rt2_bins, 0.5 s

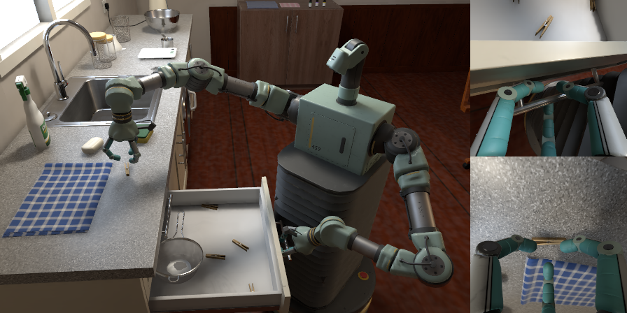R 597 -481 339, 7 -2 -100, 88 48 5, 40, tips 0 -28 133, 24 14 132, -24 14 133. L 324 2 36, 6 -66 -75, -41 -70 59, 28, tips 0 23 146, 17 -8 145, -21 -13 146. Camera 1093 447 1039, -61 -54 -57, -66 75 0

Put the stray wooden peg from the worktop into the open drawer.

0 127 128 104 129 131 126 204 128 133 128 125 126 128 132 126 129 128 128 128 128 128 128 161 128 128 128 135 121 129 130 129 128
